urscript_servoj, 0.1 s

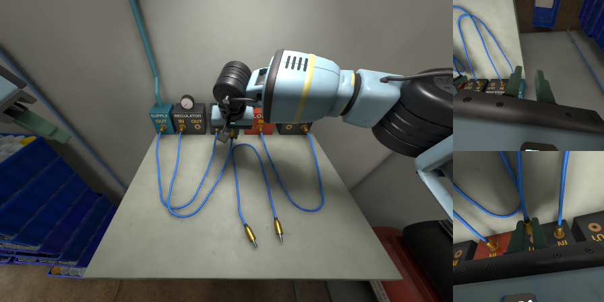R joints 132 11 -98 81 -99 81 -106, 616 -19 51, 35 -3 -94, 5 100 -1, 15. L joints 147 71 -83 120 -76 98 -146, 442 327 196, 28 -10 -96, 30 95 -1, 25. Torso joints 335. Base. Head 0 45. Camera 219 0 377, 70 0 -71, 0 -100 0
servoj([2.3032, 0.1991, -1.7019, 1.4153, -1.7340, 1.4051, -1.8535]) # right
rq_move(221) # right
servoj([2.5692, 1.2435, -1.4486, 2.0929, -1.3265, 1.7054, -2.5500]) # left
rq_move(196) # left
set_torso([0.335])
set_base([0.000, 0.000, 0.0000])
set_head([0.0000, 0.7930])

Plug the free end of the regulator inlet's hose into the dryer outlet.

servoj([2.2824, 0.2009, -1.7036, 1.3862, -1.7481, 1.3628, -1.9259]) # right
rq_move(254) # right
set_base([0.000, 0.000, -0.0001])
